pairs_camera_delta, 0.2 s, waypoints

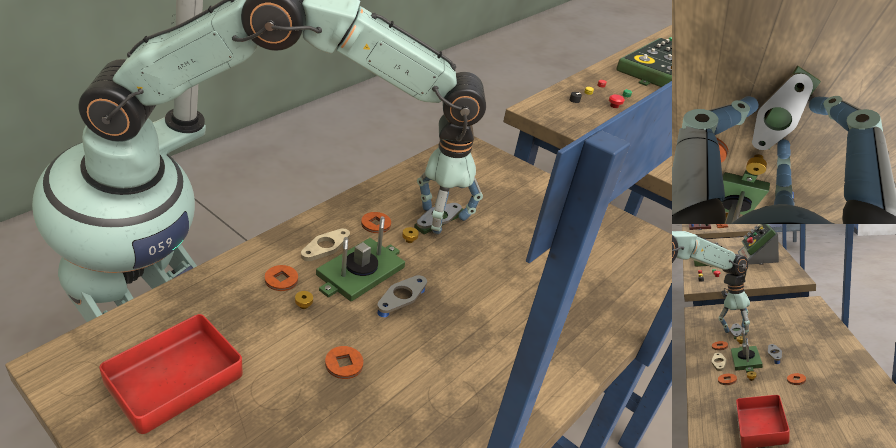R 209 -18 1298, -4 79 62, 62 50 -60, 66, tips 0 -42 147, 35 20 147, -35 20 147. Base. Camera 791, 5 -79 -61

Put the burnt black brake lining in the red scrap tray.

position x=+1 y=-15 z=-12 grip=-1 thumb thumb_x=+0 thumb_y=+0 thumb_z=+0 index index_x=+0 index_y=+0 index_z=+0 middle middle_x=+0 middle_y=+0 middle_z=+0 | base forward=+0 left=+0 turn_left=+0.0
